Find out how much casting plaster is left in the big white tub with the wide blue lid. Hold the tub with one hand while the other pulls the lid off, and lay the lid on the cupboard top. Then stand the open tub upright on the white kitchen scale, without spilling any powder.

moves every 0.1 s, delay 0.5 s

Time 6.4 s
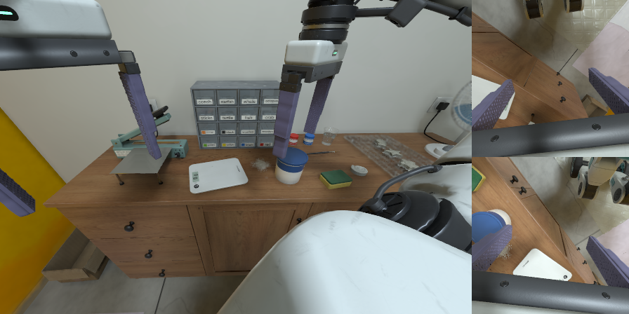C535 R529541323500600500430500428128e597495299 L452534289500600500430500428128e425480220

hold
R501500501
R501500503500501500500 L501501501500499499500
R504500509500504500500 L502504503500498497500
R507500517500507500500 L504507505500496495500
R510500525500509500500 L506510508500494493500
R513500531500511500500 L508511509501492491500
R515502534500513500500e499501503 L508513510501491491500
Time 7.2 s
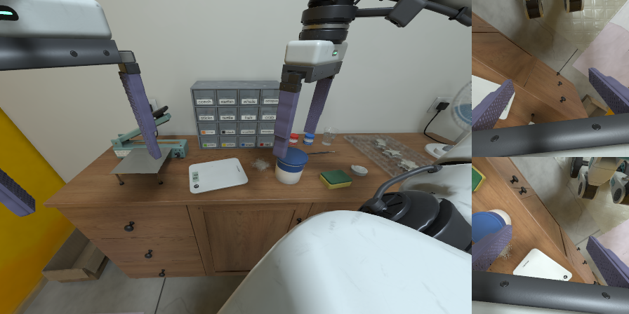C535 R529541323500600500430500428128e597495299 L452534289500600500430500428128e425480220

R515505534501513499500 L509513511501491490500
R515512534501513499500 L509513511501492490500e485516506
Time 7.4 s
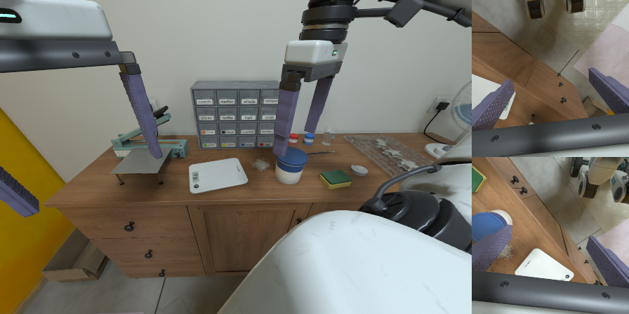C535 R530541325500600500428500430128e597496300 L452535290502600500431502427128e424481221

R515521535501513500500 L508513511501492490500e484518506
R515529536501513500500 L508513511500491490500e485517505
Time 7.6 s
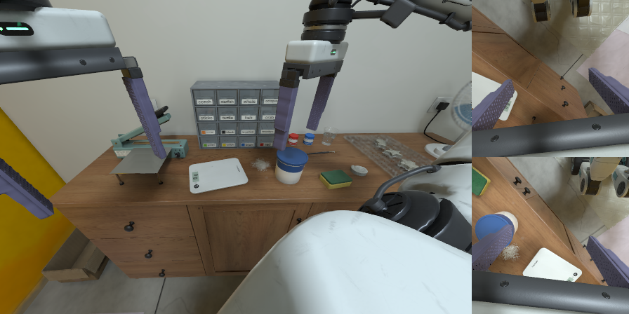C535 R532541330500600500424500435128e597497301 L454537291507600500435505424128e423482222

R515534535501513500500 L509512511500491490500e485519505
R514537534501513500500 L509512511501492490500e485519504
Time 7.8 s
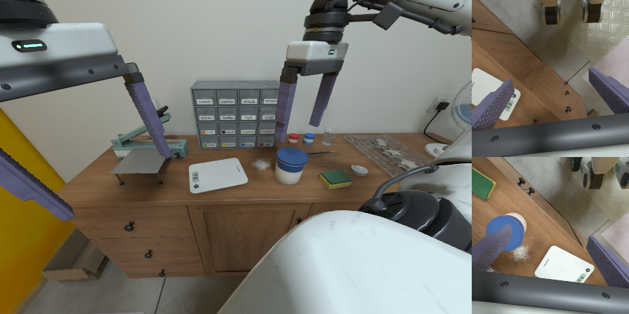C535 R535541338499600499418499443128e597497302 L455540293514599502441510420128e421484223

R514538533501513499500 L508512511501492490500
R512534528501511499500 L507511510501492491500
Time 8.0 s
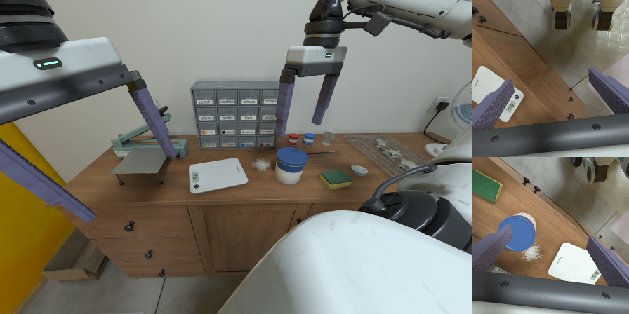C535 R539544345500600499413500452128e597498303 L458543296522598503447515416128e417488224

R508529521501507500500 L507510508501493493500
R505520513501504500500 L505506506500495495500
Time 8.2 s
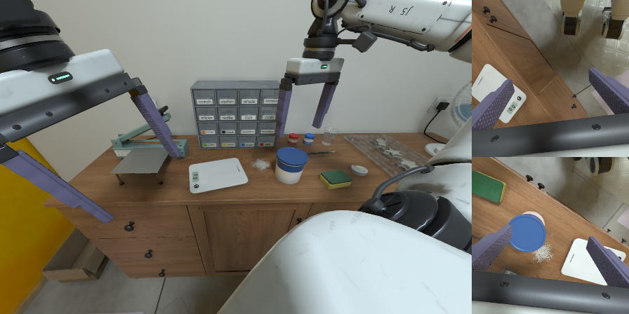C535 R542550353500600499408499461128e597501305 L459545298529596505454518413128e414491225

R502511506501502500500 L502503503500498497500
hold
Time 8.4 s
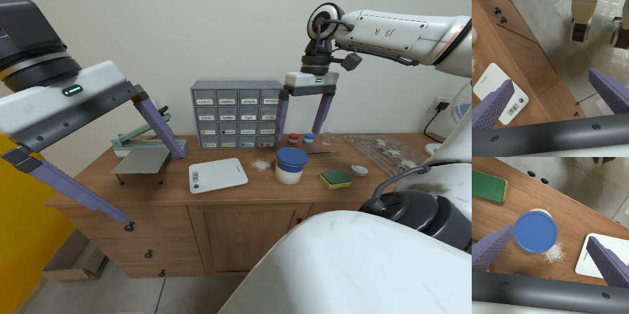C535 R546558360499600499405499470128e598505308 L461548301536593508461522410128e411496226

R500501500 L500500500
hold
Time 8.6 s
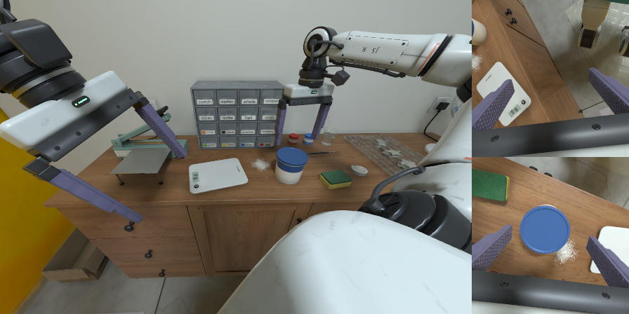C535 R549566367500600499402500479128e597507311 L463551303541590510469525408128e409499226

hold
hold
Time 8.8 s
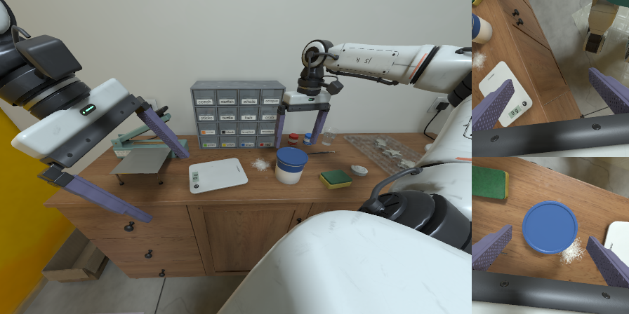C535 R550571370500600500402500482128e597509312 L464552305545589512474526407128e407500226

R500504499
R500510499
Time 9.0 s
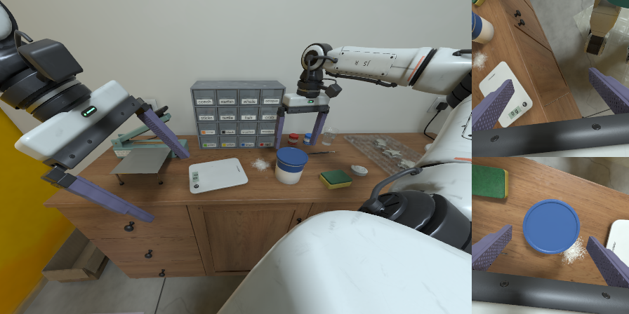C535 R550572370500600500402500483128e597510312 L464553305546588512474526407128e407501226

R499520499
R499527499
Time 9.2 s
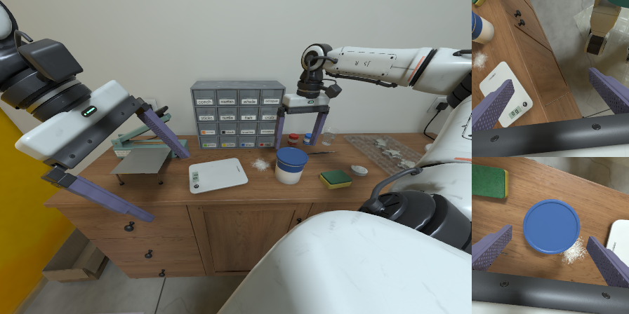C535 R550572370500600500402500483128e597510312 L464553305545588513474527407128e407501226

R500523499
R500513499500500500472
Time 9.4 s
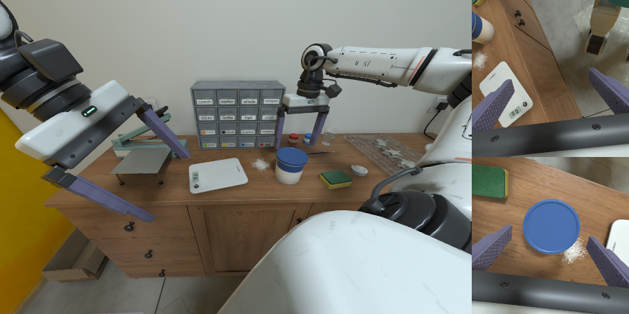C535 R550572370500600500402500482128e597510312 L464553305545588513474527407128e407501226

R499506499
hold
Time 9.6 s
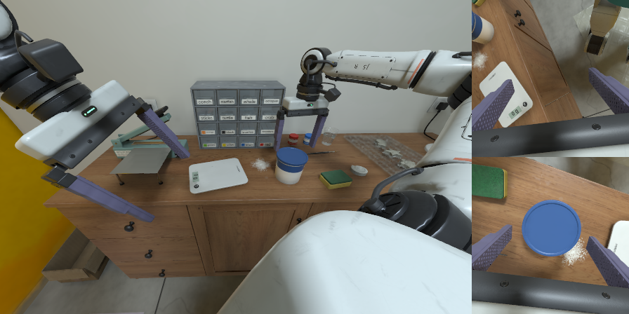C535 R550575370500600500402500483128e598510312 L464553305545588513474527407128e407501226

hold
hold
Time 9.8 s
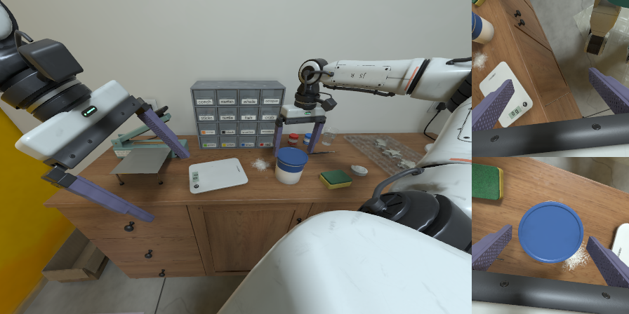C535 R550581370500600500402500482128e598511312 L464553305545588512474527407128e407501226

hold
hold
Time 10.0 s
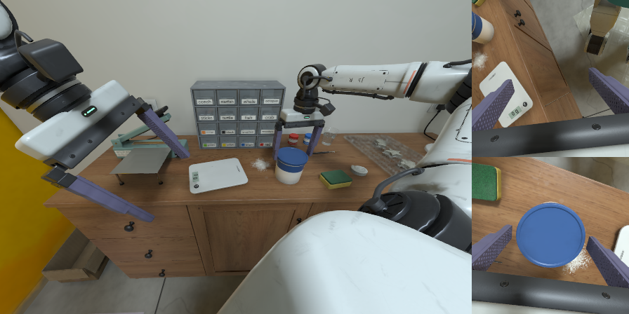C535 R550584370500600500402500482128e598512312 L464553305545588513474527407128e407501226

hold
R500496500 L501502502500498498500
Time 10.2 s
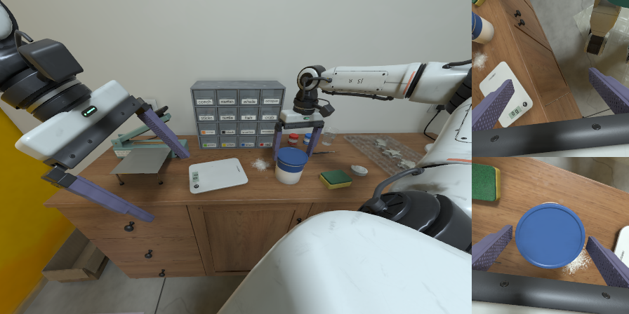C535 R550584370500600500402500482116e598512312 L464553305545588513474527407128e407501226

R500490500 L502504504500497497500
R496481499 L505508507501495494500
R491475497e495494502 L508512511501491490500e487522501
R480478494e492496507 L509514514501489488500
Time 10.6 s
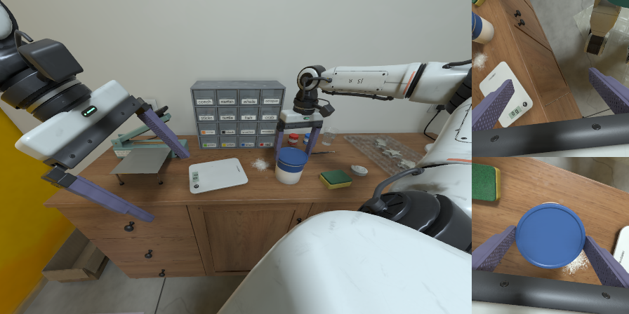C535 R550584370500600500402500482115e598512312 L464553305545588513474527407128e407501226

R469486492e489499512 L509515515501489487500
R460494489e484498516 L510515515501489487500
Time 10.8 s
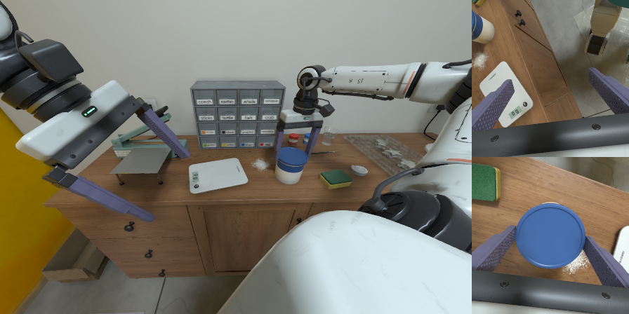C535 R550584370500600500402500482115e598512312 L465553305546588513475527407128e407501226

R456498488e480492515 L510516515501488486500
R454498488e476484513 L509515516501488486500
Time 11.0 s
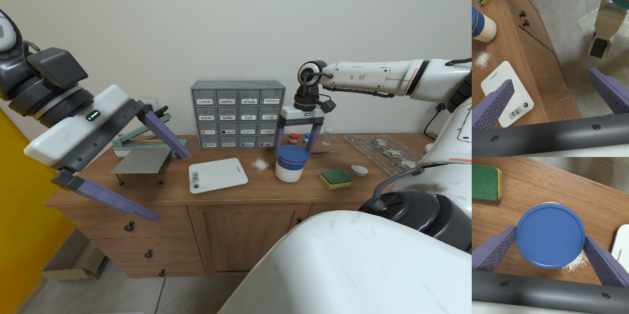C535 R549580369500600500402500483115e598511312 L466555307549586515480528406128e405503226

R453498488 L509515516501488487500
R453499487500501501500 L509515515501488487500
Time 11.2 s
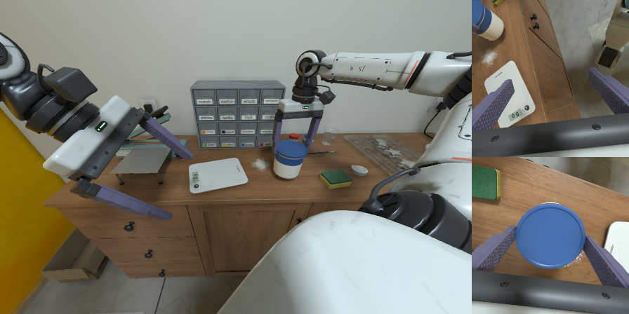C535 R545575368500600500402500483115e597510313 L468558310555581520491530405128e402508227

R454499487 L508515515501489487500
R455498489 L508515516501489487500
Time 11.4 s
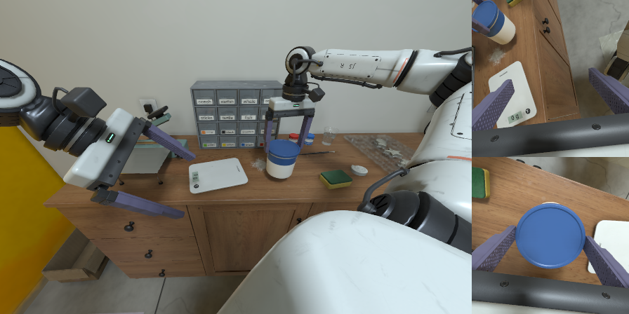C535 R537573366501600500402501483115e593510317 L470561313561575525501531405128e400513227

R459498490 L509515516501488487500
R469500492 L508514515501488487500
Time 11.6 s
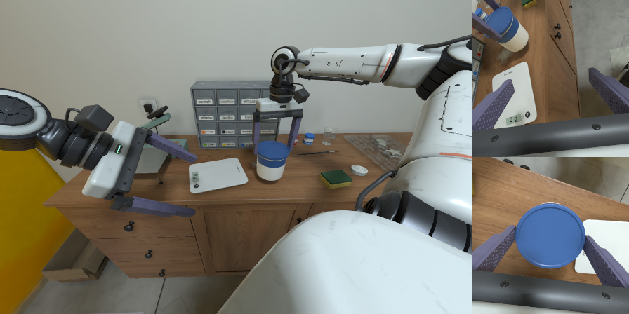C535 R527573364501600500402501483115e587506320 L472565317566568531514530406128e398518226

R481502495 L507514516501488487500
R491504498 L508515516501489487500
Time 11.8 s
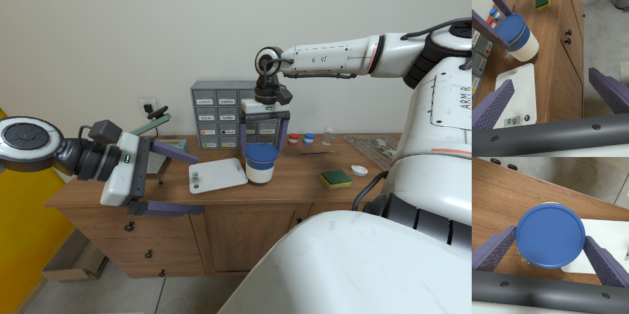C535 R516574361501600500401501483115e580501322 L474568320570561538525529408128e396523226

R497504500 L508515516501489487500
R500502500 L507515516501488487500
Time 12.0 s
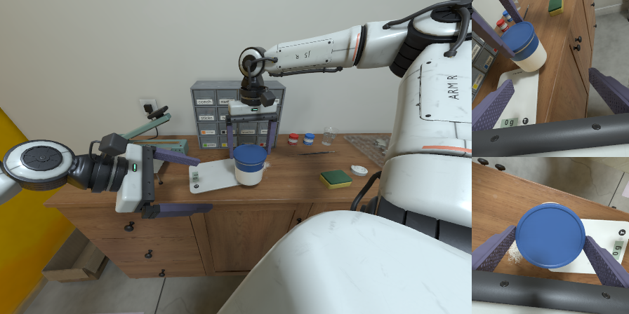C535 R506574358501600500401501483115e572496324 L476571324572554544536526410128e395528226

R500500500 L507515515501488487500
L506514514501489487500
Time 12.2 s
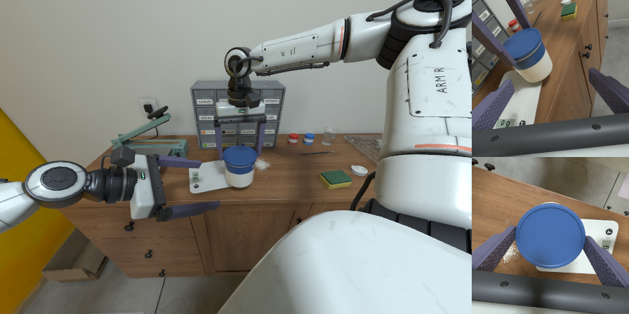C535 R499574356501600500401501483115e566493325 L478575327572546551546522414128e395534227

L505512513501490489500
L503508509501493493500
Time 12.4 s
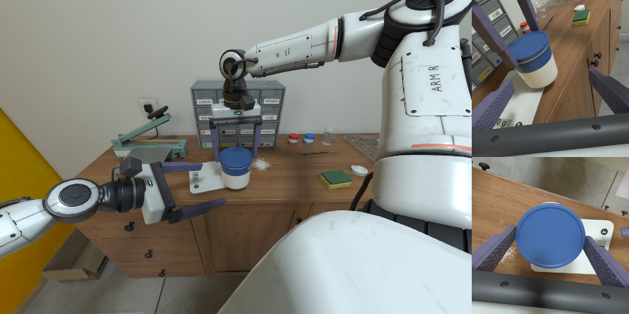C535 R497575356500600500401500484115e564493326 L480578331572539558556517419128e395540227

L502504505501496496500
hold
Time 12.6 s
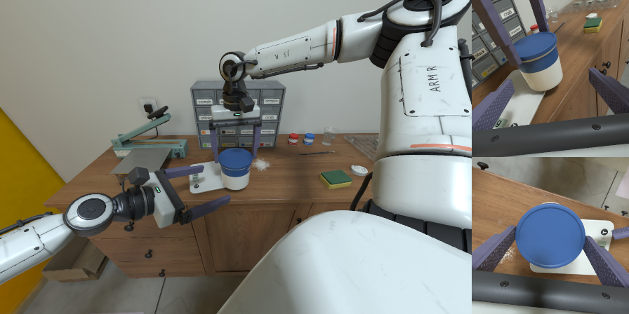C535 R497576356500600500401500483115e564493326 L481581335570531564564512424128e396547228

hold
hold
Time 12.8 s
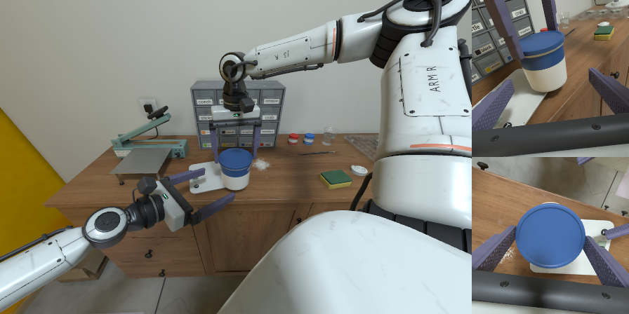C535 R497576356500600500401500483115e564493326 L483585338567524570571505430128e398555228

hold
L503501504
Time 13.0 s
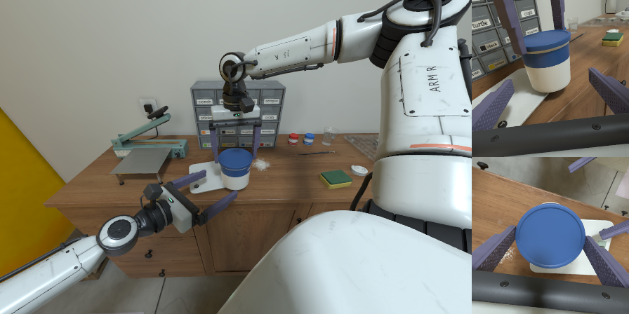C535 R497576356500600500401500483115e564493326 L484587340564520574575501434128e400560228

L508502509
L517504520
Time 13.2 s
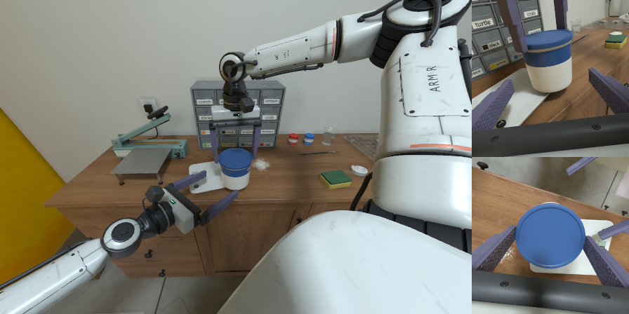C535 R497576356500600500401500483115e564493326 L484587341563518575576500435128e400562228

L524505530
L528506534
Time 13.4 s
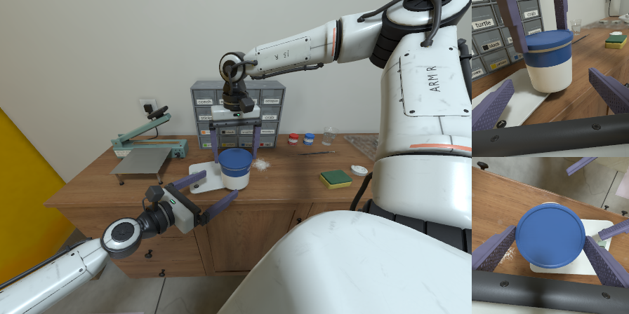C535 R497576356500600500401500483115e564493326 L484587341563518575576500435128e400561228

L526506532
L518504522
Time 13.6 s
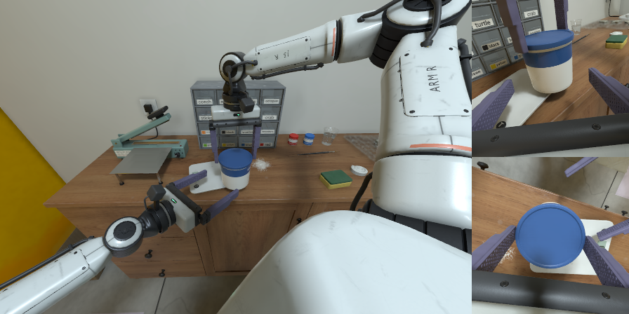C535 R497576356500600500401500483115e564493326 L485587342564518575576500435128e401562229

L510503512500499500460
R500499500 L504501506
